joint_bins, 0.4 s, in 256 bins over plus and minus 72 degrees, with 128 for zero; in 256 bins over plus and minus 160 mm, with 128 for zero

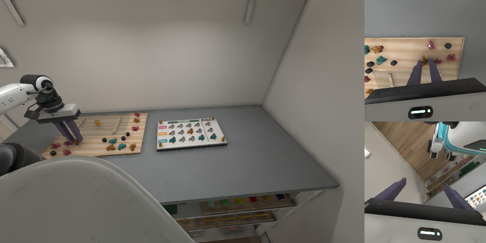R joints -8 136 51 107 -33 103 -130, 292 -231 383, 0 0 -100, 0 100 0, 128. L joints 100 125 -98 89 -96 90 -160, 119 699 37, -1 0 -100, -83 56 1, 23. Torso joints 325. Base. Head 43 39. Camera 133 58 485, 57 53 -63, 68 -73 0

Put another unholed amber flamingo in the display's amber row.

128 128 128 128 128 128 128 255 129 126 135 135 128 137 149 0 128 128 128 128 128 128
